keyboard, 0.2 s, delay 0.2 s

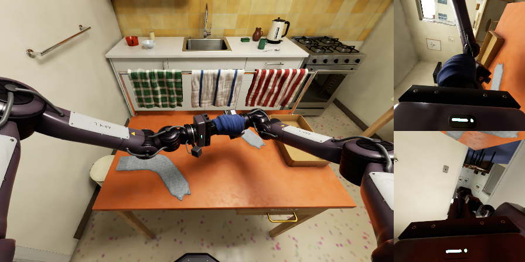R 53 428 420, -95 0 -31, 28 40 -87, 4. L 109 376 390, 95 1 31, 2 100 -7, 13. Base. Head 0 46. Camera 1504, 0 72 69, 100 0 0

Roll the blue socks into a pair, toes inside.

R> d2 f1 s7 k4 l1 x4
